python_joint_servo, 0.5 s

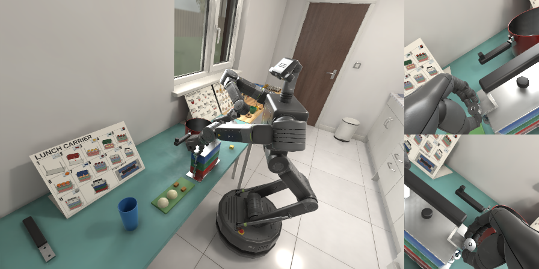R joints 114 6 -100 122 -113 91 -45, 366 64 195, 8 16 -98, 97 -23 4, 18, tips 14 29 124, 23 61 125, 6 63 125, -10 41 58, -22 41 53. L joints -29 120 22 115 113 -27 8, 455 262 191, -5 -17 -98, -89 46 -3, 18, tips 15 -30 124, 24 -63 125, 6 -63 125, -10 -40 57, -21 -40 52. Torso joints 259. Base. Camera 363 1037 764, 8 -85 -51, -99 -14 9
right.servo_j([1.995, 0.099, -1.754, 2.132, -1.974, 1.586, -0.792])
right.gripper.move(0.018)
right.move_thumb(0.014, 0.029, 0.124)
right.move_index(0.023, 0.061, 0.125)
right.move_middle(0.006, 0.063, 0.125)
right.move_ring(-0.010, 0.041, 0.058)
right.move_little(-0.022, 0.041, 0.053)
left.servo_j([-0.509, 2.100, 0.390, 2.009, 1.971, -0.477, 0.145])
left.gripper.move(0.018)
left.move_thumb(0.015, -0.030, 0.124)
left.move_index(0.024, -0.063, 0.125)
left.move_middle(0.006, -0.063, 0.125)
left.move_ring(-0.010, -0.040, 0.057)
left.move_little(-0.021, -0.040, 0.052)
torso.move(0.259)
base.move(0.000, 0.000, 0.000)

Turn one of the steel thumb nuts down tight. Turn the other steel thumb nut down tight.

right.servo_j([1.932, -0.113, -1.714, 1.859, -1.707, 1.924, -0.303])
right.gripper.move(0.004)
right.move_thumb(0.016, 0.031, 0.124)
right.move_middle(0.006, 0.061, 0.125)
right.move_ring(-0.010, 0.041, 0.060)
right.move_little(-0.021, 0.040, 0.055)
left.servo_j([-0.919, 2.082, 0.839, 1.685, 2.458, -0.943, -0.857])
left.gripper.move(0.004)
left.move_thumb(0.014, -0.036, 0.123)
left.move_index(0.023, -0.061, 0.125)
left.move_middle(0.006, -0.061, 0.124)
left.move_ring(-0.011, -0.043, 0.057)
left.move_little(-0.022, -0.042, 0.051)
torso.move(0.261)
